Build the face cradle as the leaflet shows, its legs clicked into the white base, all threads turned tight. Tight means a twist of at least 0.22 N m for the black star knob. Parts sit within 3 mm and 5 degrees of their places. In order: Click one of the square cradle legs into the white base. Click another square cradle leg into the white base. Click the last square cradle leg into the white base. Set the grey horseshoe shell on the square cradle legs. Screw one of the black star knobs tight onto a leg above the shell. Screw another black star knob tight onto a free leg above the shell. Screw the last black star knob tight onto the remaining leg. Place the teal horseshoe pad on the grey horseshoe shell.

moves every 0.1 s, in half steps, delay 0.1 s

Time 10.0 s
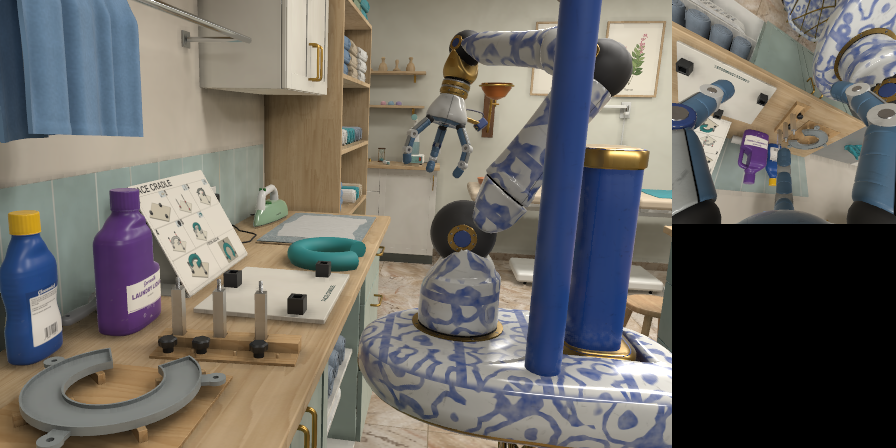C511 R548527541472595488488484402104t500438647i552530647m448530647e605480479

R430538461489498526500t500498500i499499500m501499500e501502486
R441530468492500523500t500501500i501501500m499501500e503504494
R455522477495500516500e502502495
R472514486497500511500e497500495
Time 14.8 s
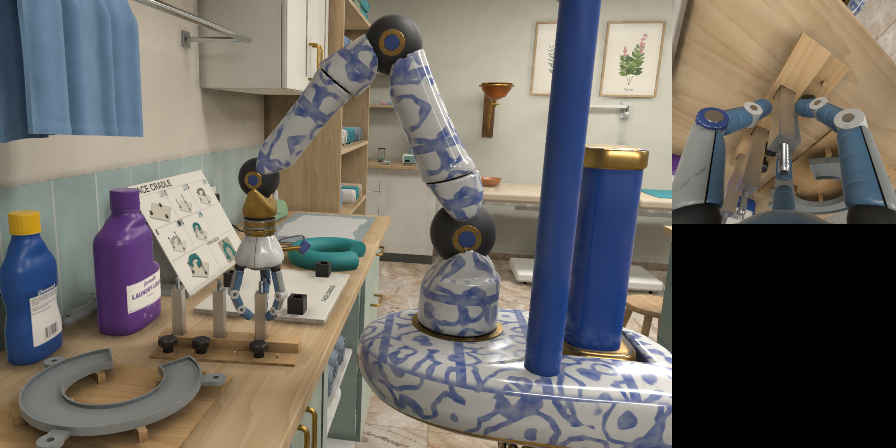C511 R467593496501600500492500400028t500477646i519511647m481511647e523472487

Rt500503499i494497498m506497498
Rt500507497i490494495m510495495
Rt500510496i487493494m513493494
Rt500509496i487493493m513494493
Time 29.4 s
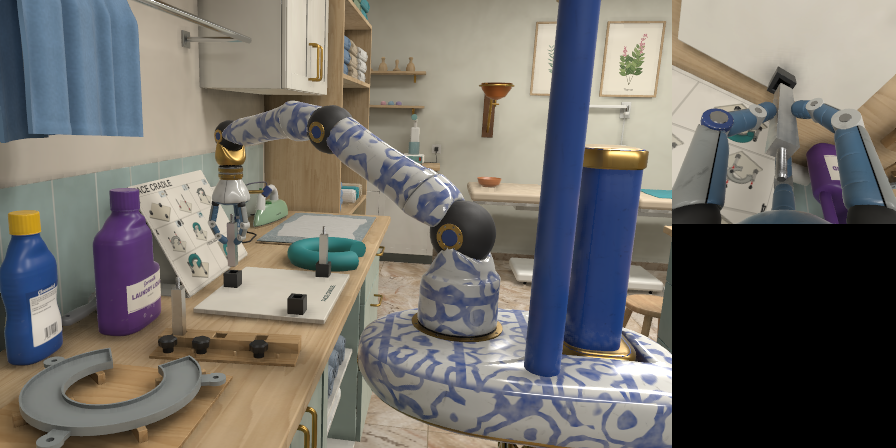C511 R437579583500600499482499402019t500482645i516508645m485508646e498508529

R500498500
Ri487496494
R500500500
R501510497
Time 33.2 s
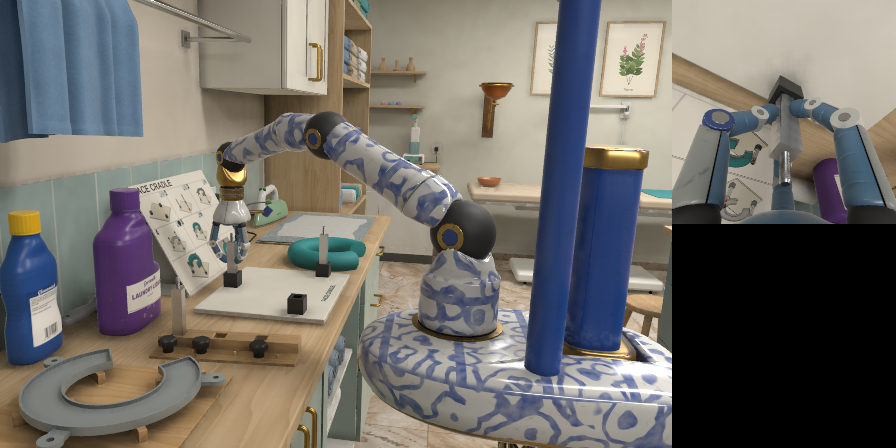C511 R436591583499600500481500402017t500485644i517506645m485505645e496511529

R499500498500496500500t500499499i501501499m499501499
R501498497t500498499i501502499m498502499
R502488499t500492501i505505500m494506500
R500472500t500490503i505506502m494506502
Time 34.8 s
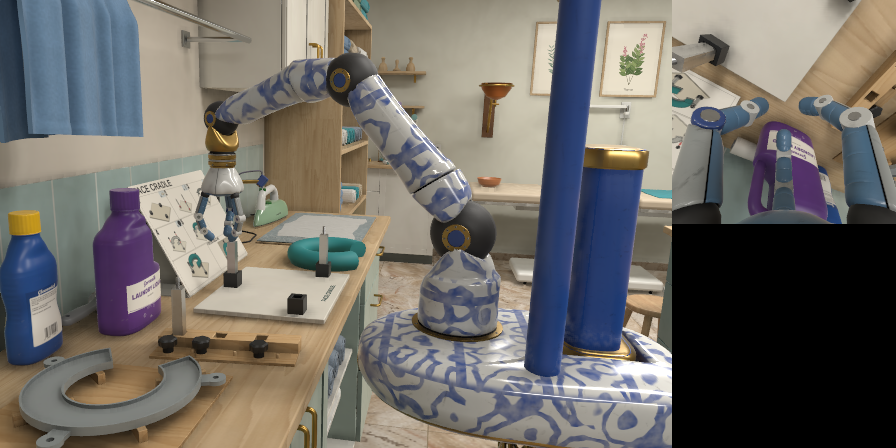C511 R439568546500600501487501401037t500473647i523513646m477513647e507485507

R505502392e518474446
R505502392499496498500
R506502394
R504504395497496499500
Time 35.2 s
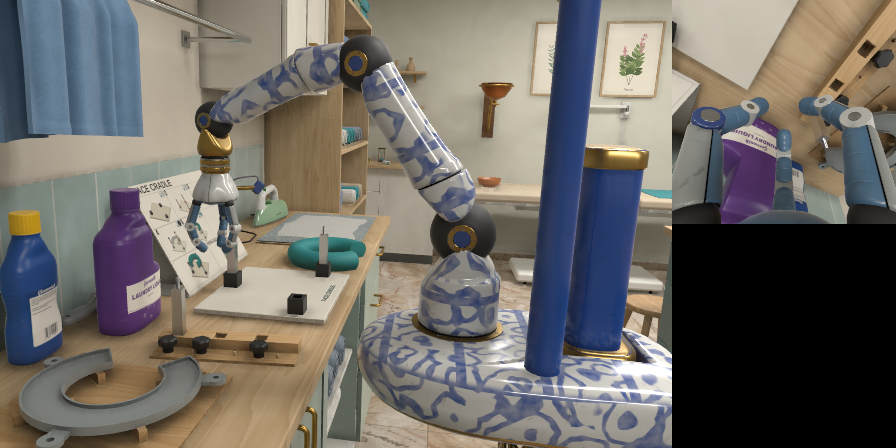C511 R440568523500600501490501401037t500473647i523513646m477513647e512478496

R493506396498496501500
R477506405500496500500
R453506432499496498500
R434508463497496499500
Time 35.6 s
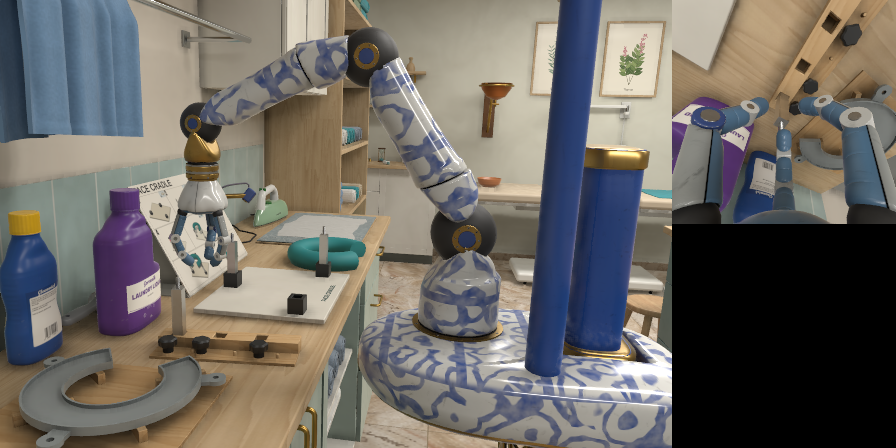C511 R437569502500600501492501400037t500473647i523513646m477513647e513477489

R441506489
R464502501500498500500
R484500504
hold
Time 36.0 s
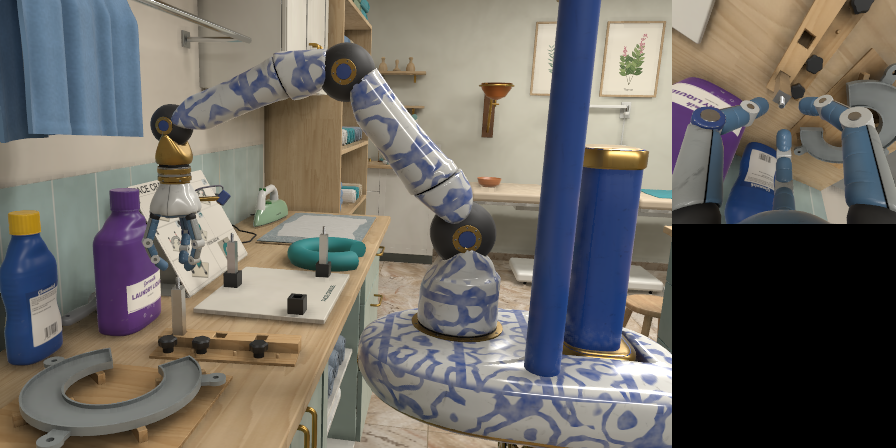C511 R427570499501600500494500400037t500473647i523513646m477513647e504483488

R498500501499500503500
R500498500
hold
R502502499
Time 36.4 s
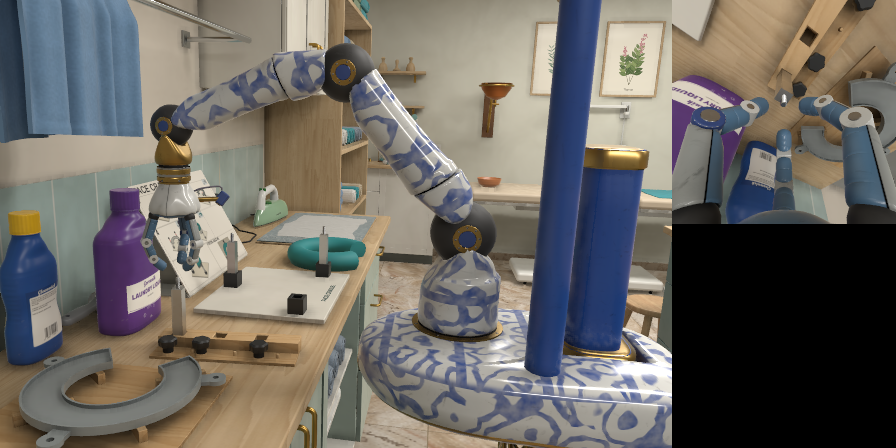C511 R427571499500600500494500400037t500473647i523513646m477513647e504483489

R500512500
R500524500500502500500
R500548500500504500500
R500568500
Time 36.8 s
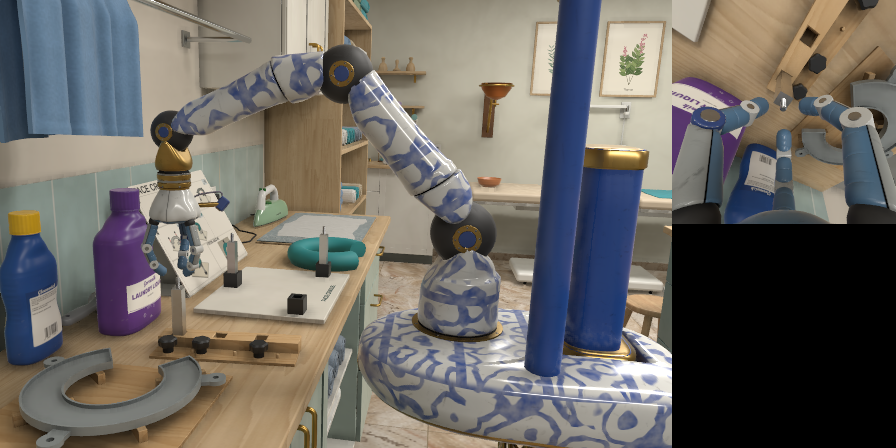C511 R427574499500600500493500400037t500473647i523513646m477513647e503484489

R500578500500502500500
R498574501t500503500i498499500m503498500
R500558500t500505500i496498500m505497500
R500536500t500505500
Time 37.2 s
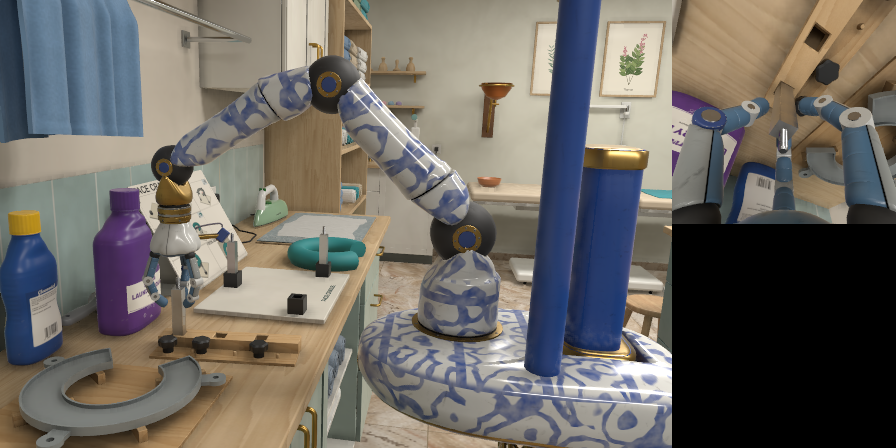C511 R427589500500600500492500400036t500474647i523513646m477513647e498488489

R500516500t500505500i496498500m505498500
Rt500501500i499500500m501499500
Rt500504498i495498498m506497497
Rt500502500i499499500m502498500
Rt500504500i497498500m504498500
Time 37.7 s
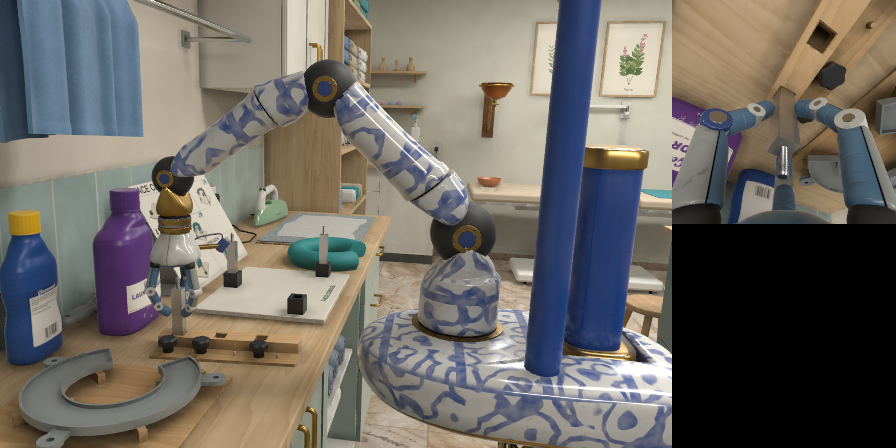C511 R427594499500600500492500400024t500480646i518511646m483510646e497490490

Rt500499500i499500500m501500500
Rt500503498i494497497m506497496
Rt500507496i489494494m511494493
Rt500509496i488493494m512493493
R503498501
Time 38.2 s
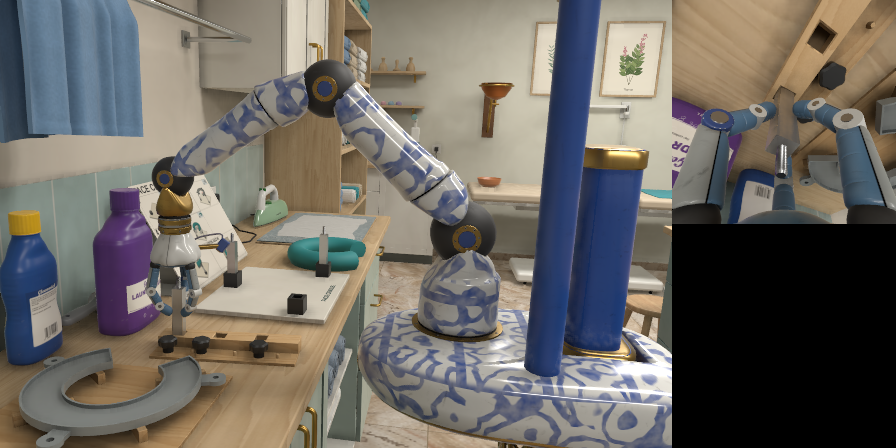C511 R427594500500600500492500400019t500482645i517509645m485508645e497490490

R503486501m511495495
R500470500
R500448500
R506434499e524476489
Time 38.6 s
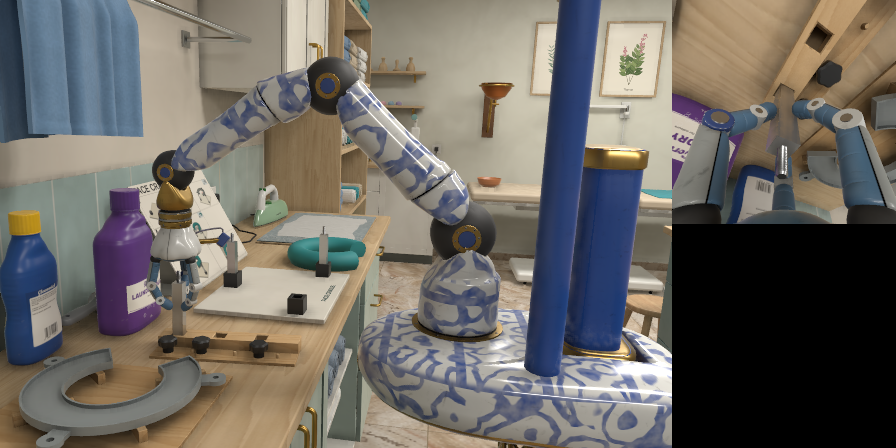C511 R427590500500600500492500400019t500483645i517509645m485508645e498488490

R526436497
R548448496500502500500
R574472518500504500500
R589492542499504498500
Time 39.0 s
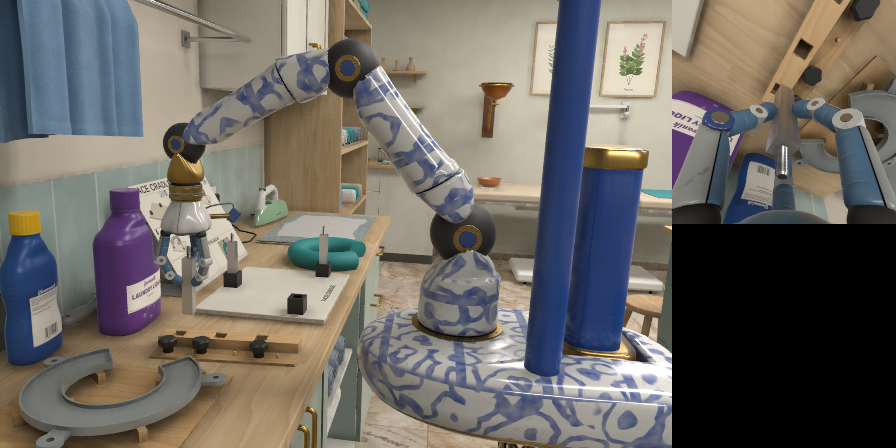C511 R434578499499600500491500400019t500483645i517508645m485508645e506481488

R592502563499504498500i488496495
R588502573501506497500
R585502576
R585502579501504497500
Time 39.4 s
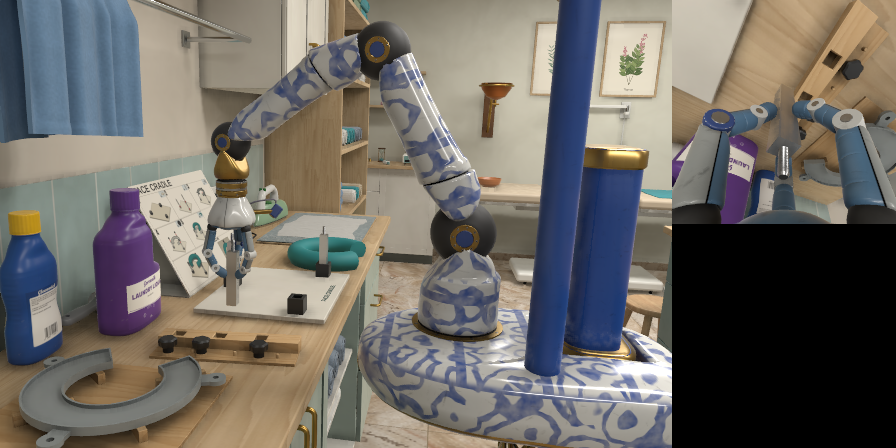C511 R451578511499600500488500401019t500483645i516509645m485508645e519474491

R585502579500504500500
R584502577500506500500
R576502572
R568502565501504497500
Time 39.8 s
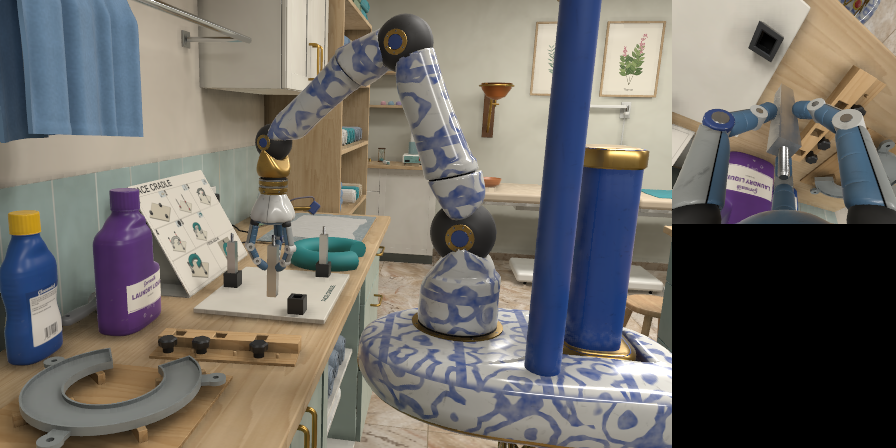C511 R471578529499600500484499401019t500484645i516509645m485508645e528470495

R549500548
R533500530
R515500515502502499500
hold
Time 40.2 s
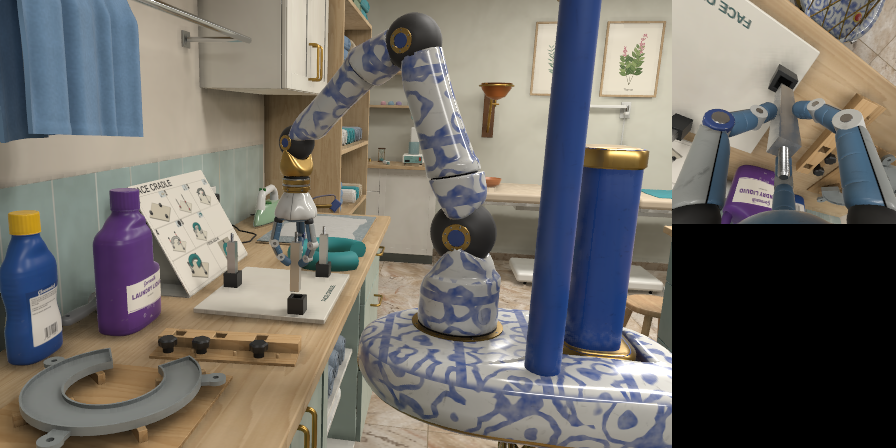C511 R480579538500600500482500402019t500484645i516509645m485508645e532469497

R500498500
hold
R500500500
R500508500499498498500i488495494m512496494
R503514501499496498500
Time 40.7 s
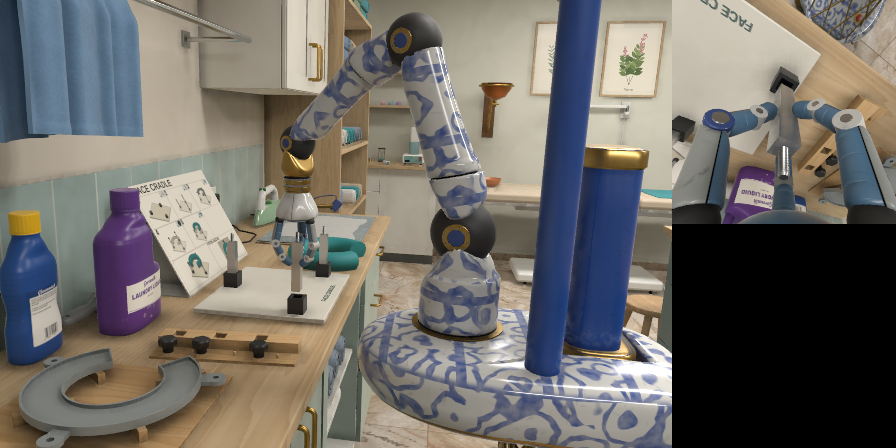C511 R480579539500600500482500402019t500484645i516509645m485508645e533469497

R503516501500496500500
R502518499
R500524500
R500530500
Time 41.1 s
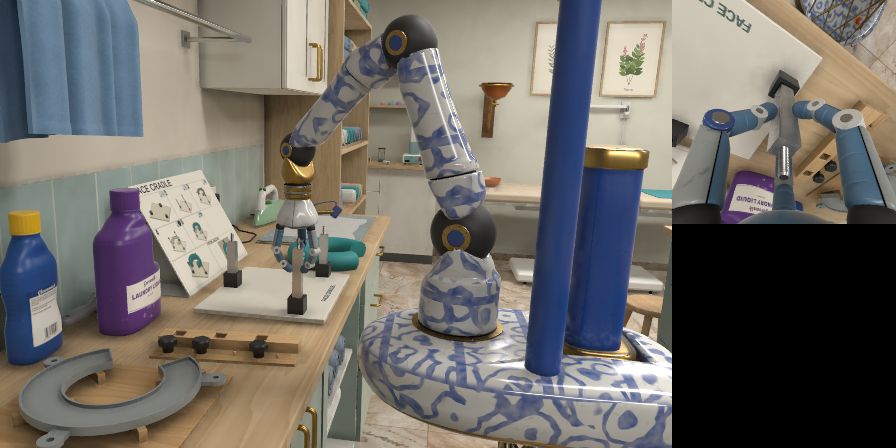C511 R481582539501600500484500401018t500484645i516509645m485508645e531470498

R500532500
R500526500
R500514500
hold
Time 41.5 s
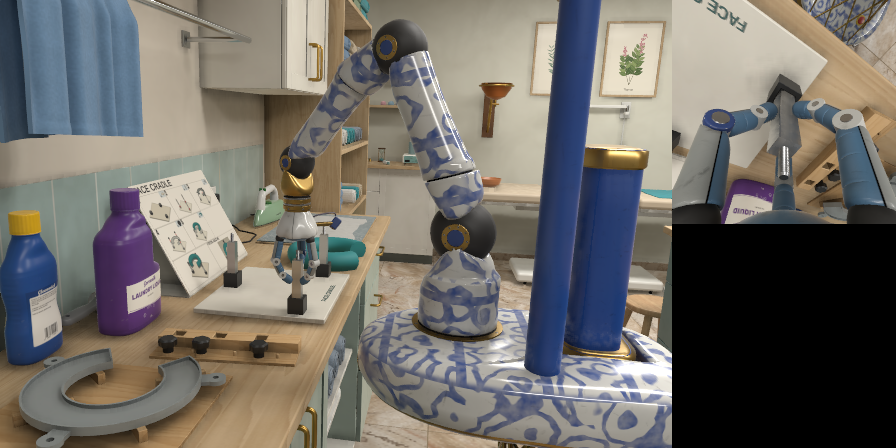C511 R481589539501600500484500401018t500484645i516509645m485508645e527471500

hold
hold
Rt500513493i479491488m520491488
R500500500t500522487i469485478m530485478
R500506500t500522487i468484477m531484477
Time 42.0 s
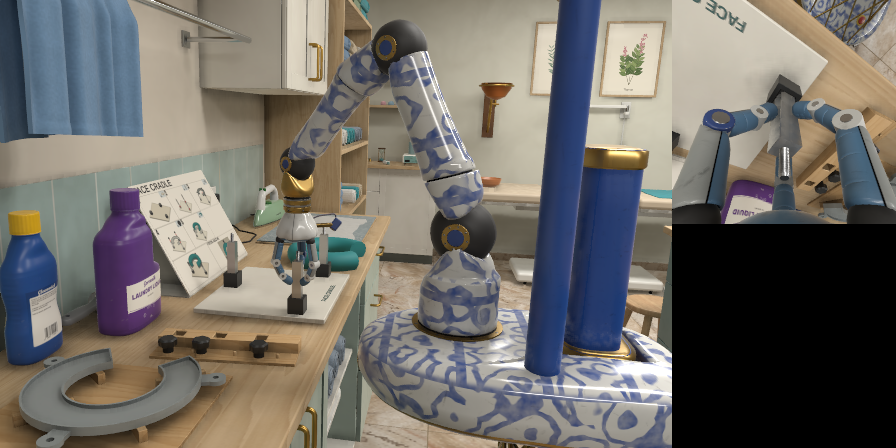C511 R481589539501600500484500401017t500485644i516509645m486508645e527471500

R500514500i469484476
R500516500m531485477
R502520499
R501520497
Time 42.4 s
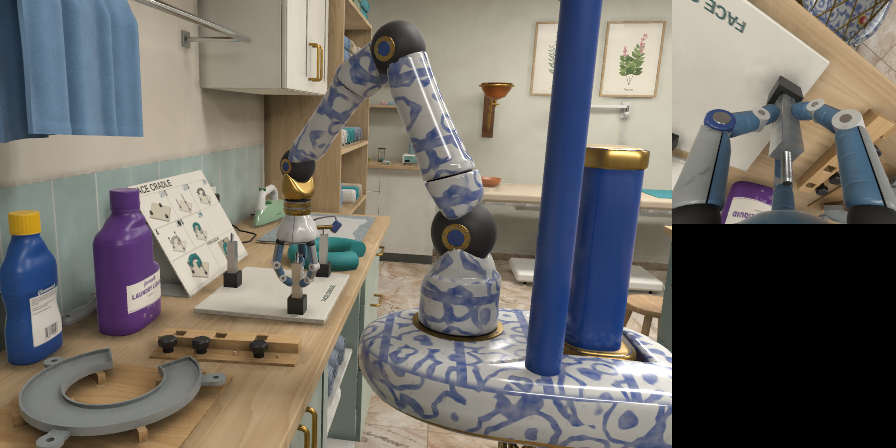C511 R481591539500600500484500401015t500486643i515508644m486506644e526472501

Rt500520488i471484479m530485478
R500516496
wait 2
R500508496
R501502497
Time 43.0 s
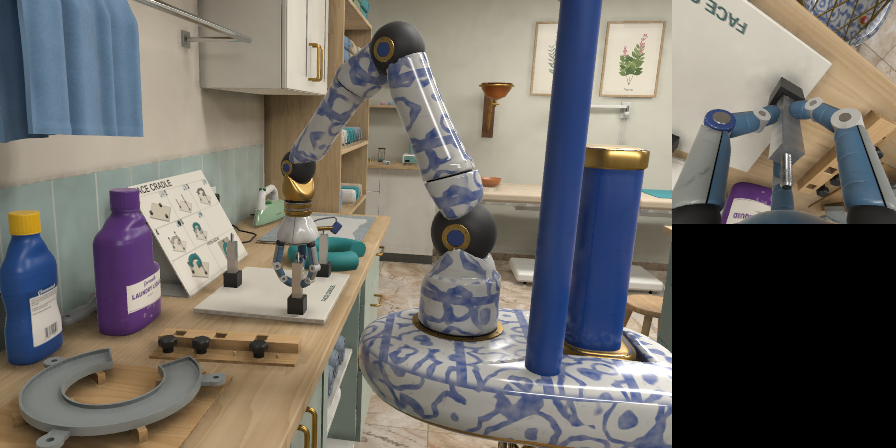C511 R481591539500600501484501401013t500487642i515506644m486504644e526472501

R499496498
R500492500
hold
hold
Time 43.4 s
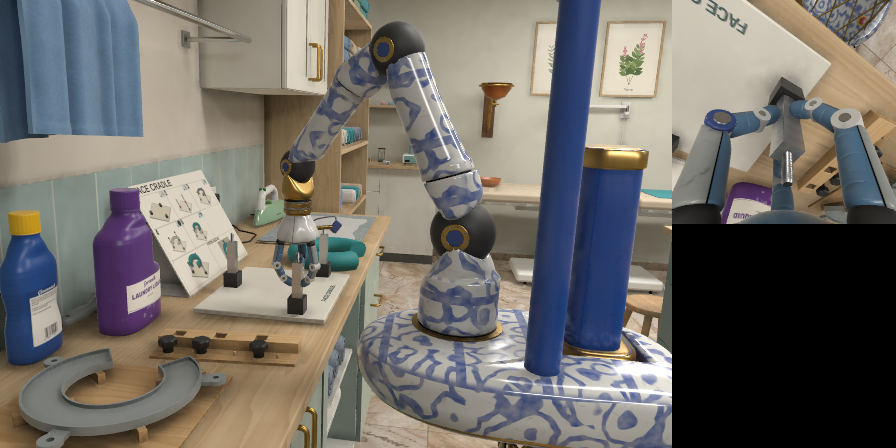C511 R481591540501600500484500401013t500488643i515506644m486504644e526472501

R501496497t500514492i477489485m524490484
R501498497t500505498i491496496m509496496
R501498497500498500500t500499500i501500500m500501500
Rt500499500i501501500m499501500
R500500500500498500500t500499499i501501499m499501499
R500498500500496500500t500499499i501501499m499501499
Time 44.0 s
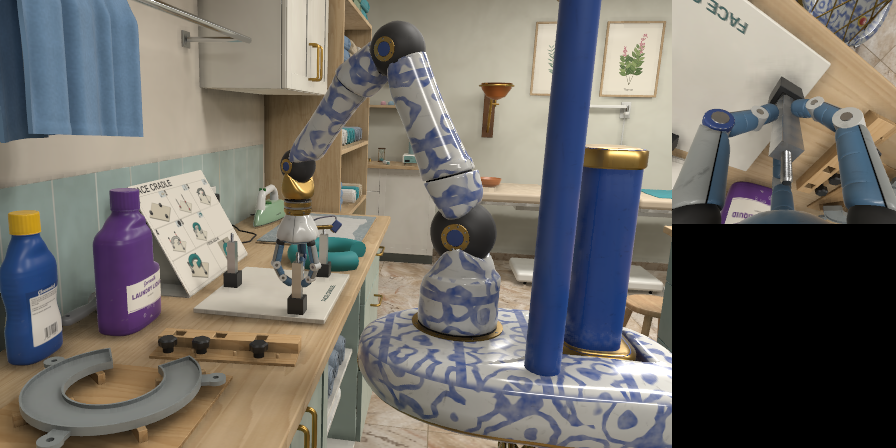C511 R481591539500600500485500401017t500485644i517507645m484505645e526472501

R500486500t500494500i505504500m494505500
R502470499t500488502i507506501m491509501
R502442499t500489503i506506502m493508502
R498418496499502498500
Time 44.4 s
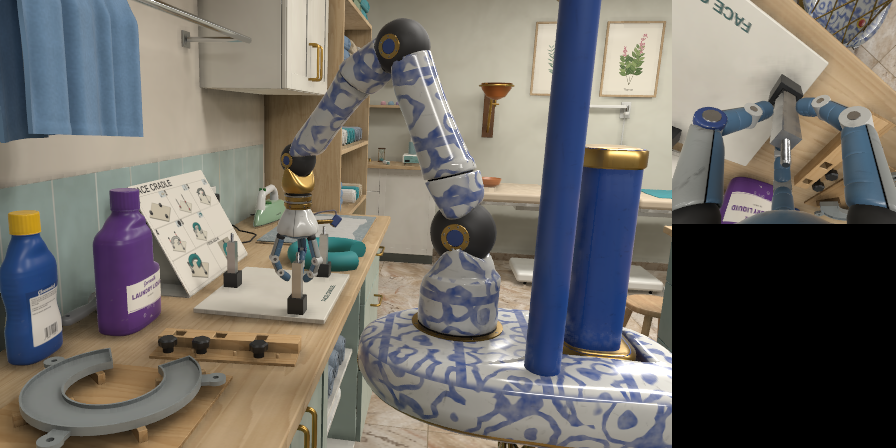C511 R481586539500600500487500401033t500476644i523511645m477511645e528471500

R490408482499510498500t500491501i506505501m494505501
R480416463500518500500t500487501i510507501m490507501
R464450435500532500500t500484501i514509501m486509501
R449484412500542500500t500484500i515509500m486509500
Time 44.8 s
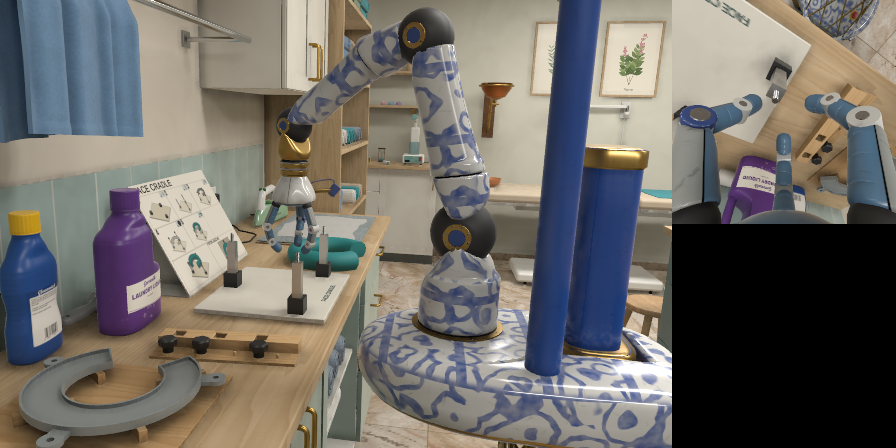C511 R479570536500600500480500402051t500466646i528516646m471516647e537467494

R441502402498546501500t500489500
R442508399498548501500i506503500
R445512400498550501500
R443514401498550501500m499500500
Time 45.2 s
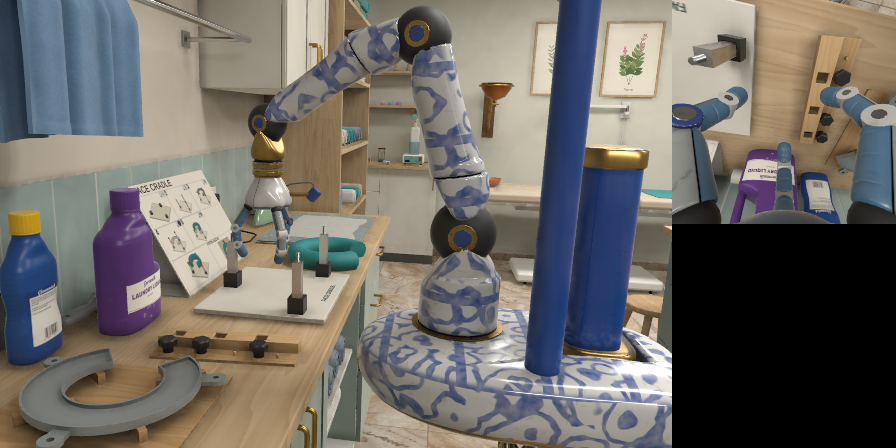C511 R468569516500600501449501414082t500450647i542525646m458525647e535467490

R443516401498550501500m499500500
R443518401498550501500
R443520401498550501500e454518466
R444520403499550503500
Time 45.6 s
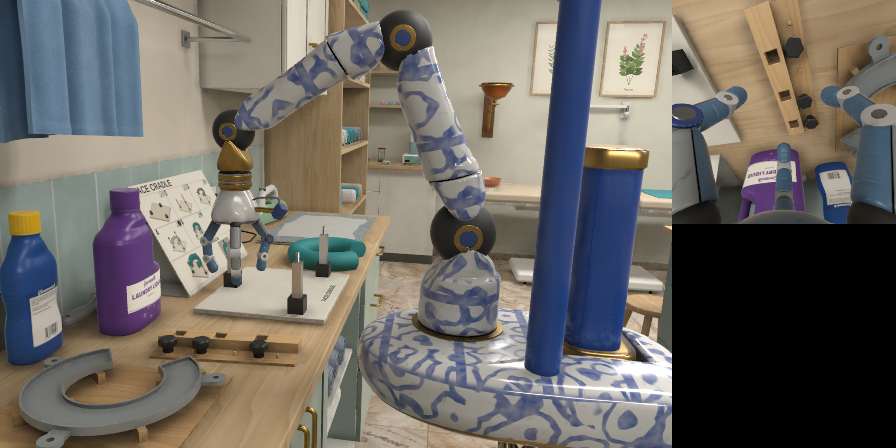C511 R454573492501600501419501442084t500450647i543525647m457525647e526470486

R443518401499548503500
R444518403498548501500
R444520403498548501500
R444520403499550503500
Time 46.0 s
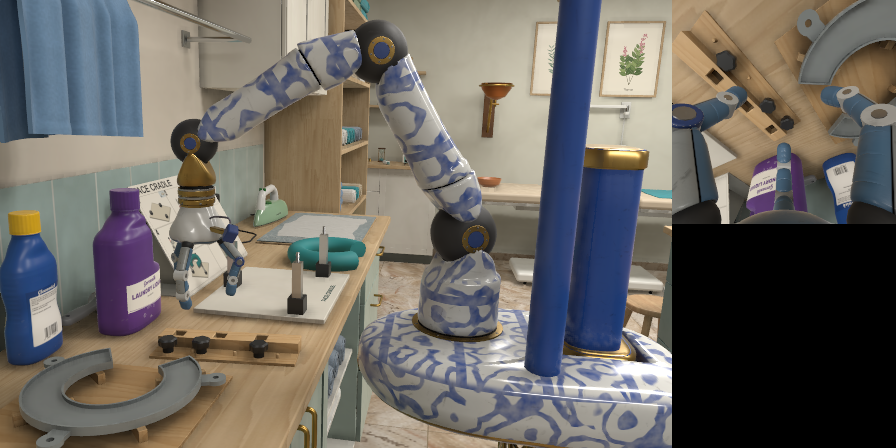C511 R442577471501600501403501474084t500450647i543525647m457525647e516475477

R444518403499550503500
R444518403499548503500
R444518403499548503500
R444518403499550503500
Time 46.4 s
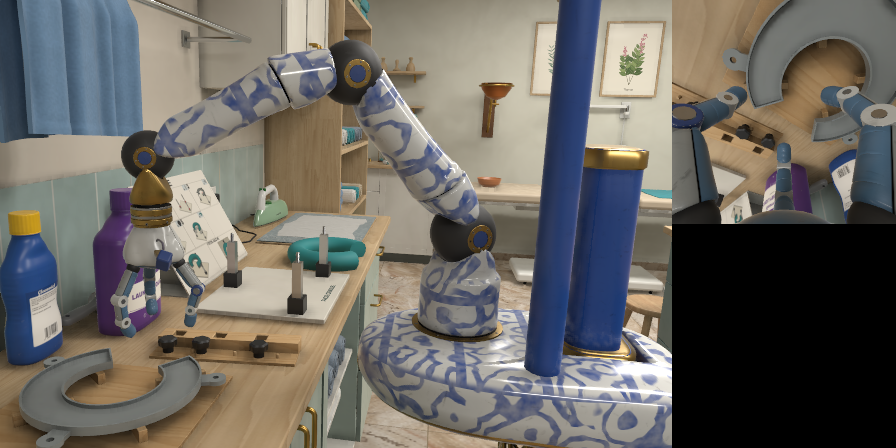C511 R432580453501600501400501506084t500450647i543525647m457525647e505484466

R442518404496550502500
R443520406496548502500
R446518411499546503500
R452516421499542503500
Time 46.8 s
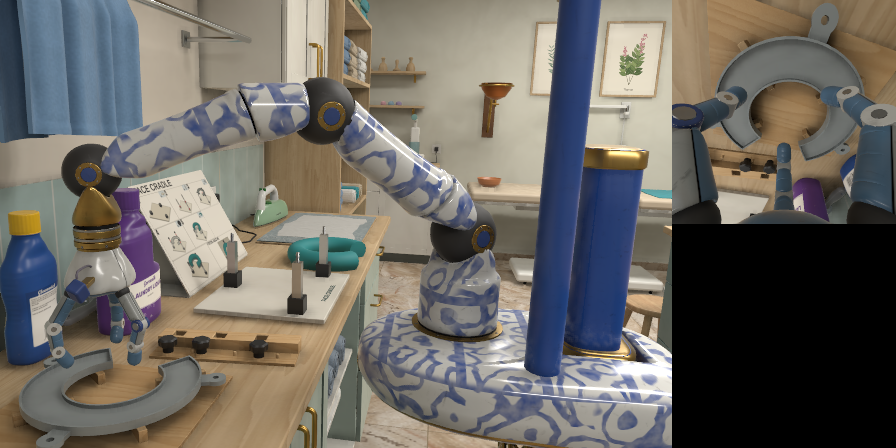C511 R419585429501600500411501545084t500450647i543525647m457525647e495499455

R465512441499530503500
R476508465498518501500
R490502485498508501500
hold
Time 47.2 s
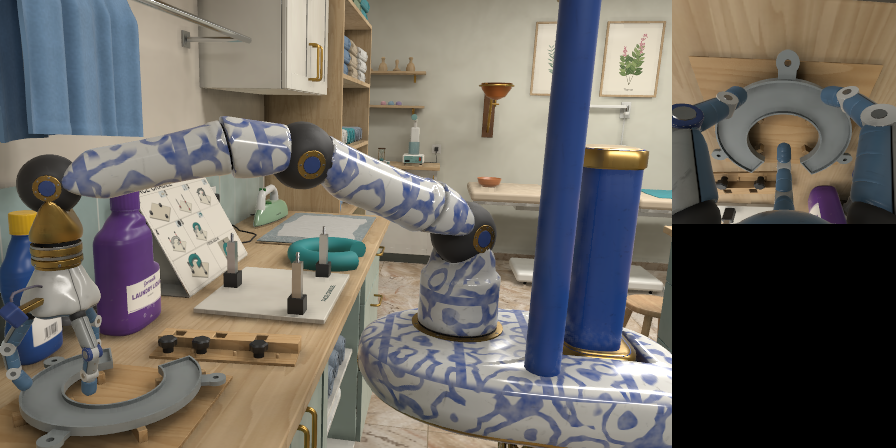C511 R413587418501600500421501561084t500450647i543525647m457525647e488515448

hold
R498500501
hold
R500504500
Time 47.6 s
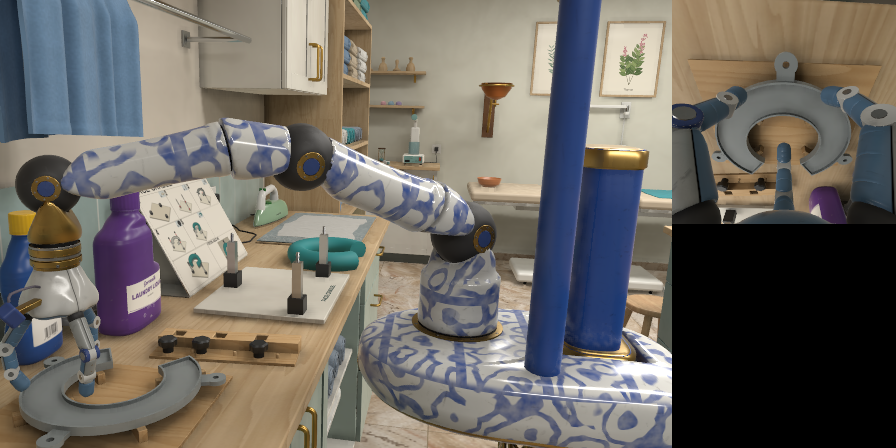C511 R412587418501600500421500562084t500450647i543525647m457525647e488515448

R501512502
R499528503500502500500
R497546504500504500500
R499556503500504500500
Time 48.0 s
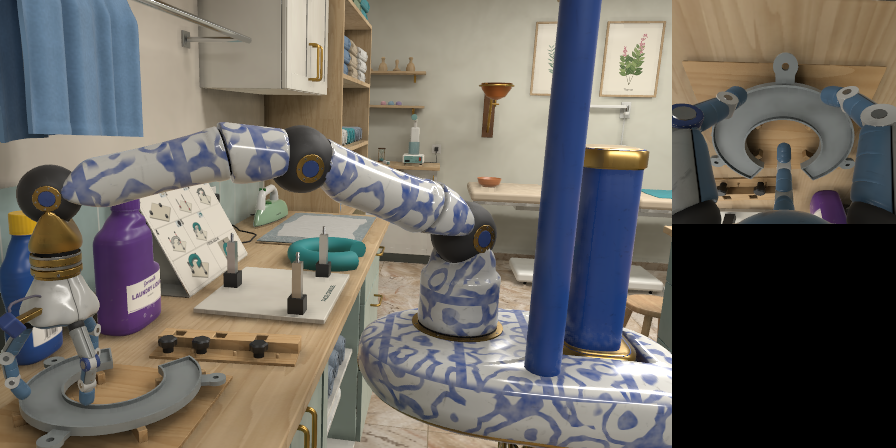C511 R412590418501600500421500562084t500450647i543525647m457525647e487516448

R500556500
R500548500t500506500i495497500m505497500
R500534500t500511500i490495500m510494500
R500518500t500505500i496498500m504497500
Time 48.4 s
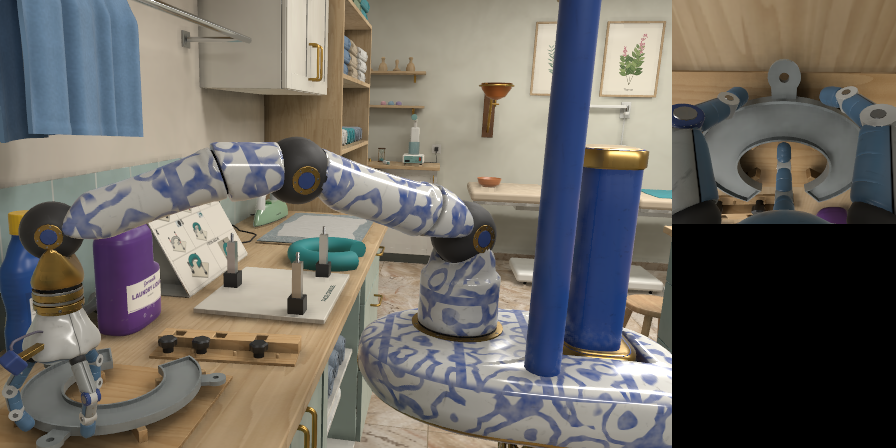C511 R412603419501600500423500563079t500453647i541524647m459524647e486520447

R500508500t500505500i496497500m499501500
Rt500500499i495497500m497502500
hold
Ri495497500
